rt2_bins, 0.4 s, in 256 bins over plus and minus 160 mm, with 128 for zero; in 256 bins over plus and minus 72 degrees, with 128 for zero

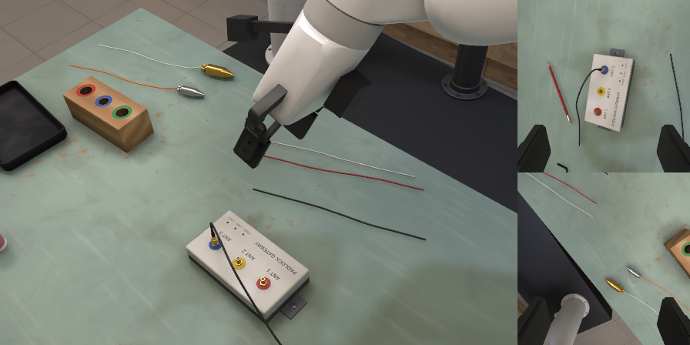R 369 -166 290, -3 17 -99, 84 -53 -12, 89. L 468 91 206, 41 -25 -88, -91 -23 -36, 89. Camera 750 450 653, -39 -55 -74, -75 65 -9

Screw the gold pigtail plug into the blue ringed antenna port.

0 128 128 128 128 128 128 0 122 132 131 127 126 128 0
